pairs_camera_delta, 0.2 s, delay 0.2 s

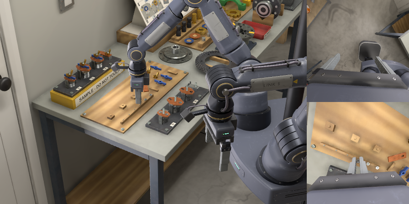R -59 -11 2031, 1 82 58, 5 -58 81, 10. L 169 134 1368, 2 82 58, -21 -56 80, 110. Base. Camera 1210, -1 -82 -58

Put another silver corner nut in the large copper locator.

R: position x=+48 y=-42 z=-35 rotation rx=+0.0 ry=+0.0 rz=-0.1 grip=-10 | L: position x=+1 y=+0 z=+0 rotation rx=+0.0 ry=+0.0 rz=+0.1 | base forward=+0 left=+0 turn_left=+0.0
